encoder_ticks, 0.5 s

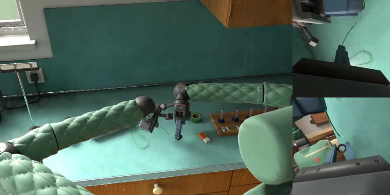R joints 84 32 -94 91 -36 89 -7, 685 -8 48, -76 40 -50, 44 -25 -86, 28. L joints 91 47 -94 120 66 -58 126, 750 68 75, 44 -36 -82, -57 59 -57, 0. Torso joints 635. Camera -200 372 889, 80 -22 -56, -28 -96 -2
3009,2413,976,3078,1643,3060,1967,28,3089,2579,975,3415,2804,1384,3479,0,635

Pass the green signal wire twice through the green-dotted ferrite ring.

3012,2391,976,3051,1638,3116,1933,0,3079,2586,983,3424,2771,1402,3507,0,635
